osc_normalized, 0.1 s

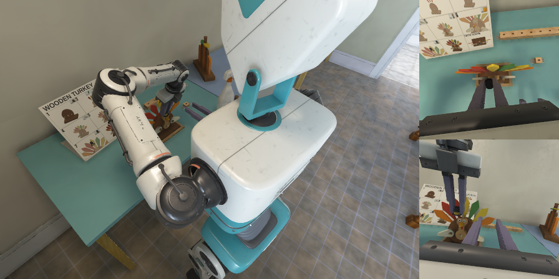R 504 -151 158, 99 15 1, 15 -99 0, 40. L 547 -29 169, 34 10 -93, 24 -97 -1, 20. Base. Camera -101 334 820, 45 -48 -75, -66 -74 7

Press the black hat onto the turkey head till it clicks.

[0.000, 0.000, 0.000, 0.000, 0.000, 0.000, 0.38, 0.033, -0.017, 0.006, 0.001, -0.010, -0.038, 1.00, 0.000, 0.000, 0.000]
